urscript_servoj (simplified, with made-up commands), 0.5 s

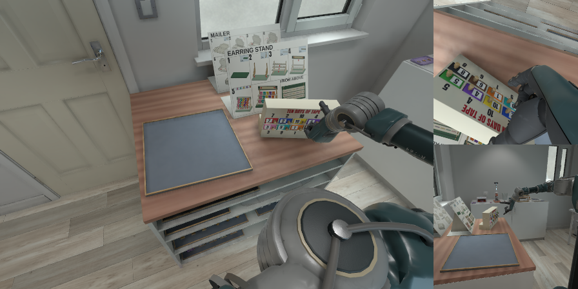R joints 91 144 -99 120 -116 53 37, 157 -664 990, 58 -76 -30, -18 24 -95, 70, tips 15 -12 123, 15 104 124, 6 44 74, -10 40 66, -22 39 59. Torso joints 700. Base. Head -50 48. Camera 99 -66 1420, 43 -51 -74, -77 -64 0
servoj([1.5936, 2.5165, -1.7354, 2.0886, -2.0253, 0.9211, 0.6387])
rq_move(68)
set_thumb([0.015, -0.012, 0.123])
set_index([0.015, 0.104, 0.124])
set_middle([0.006, 0.044, 0.074])
set_ring([-0.010, 0.040, 0.066])
set_little([-0.022, 0.039, 0.059])
set_torso([0.700])
set_base([0.000, 0.000, 0.0000])
set_head([-0.8720, 0.8330])

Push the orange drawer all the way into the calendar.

servoj([1.2212, 2.5739, -1.7126, 2.1585, -1.9906, 0.6165, 0.7902])
set_thumb([0.015, -0.011, 0.123])
set_index([0.016, 0.105, 0.124])
set_ring([-0.010, 0.041, 0.065])
set_little([-0.021, 0.039, 0.059])
set_base([0.000, 0.000, 0.0004])
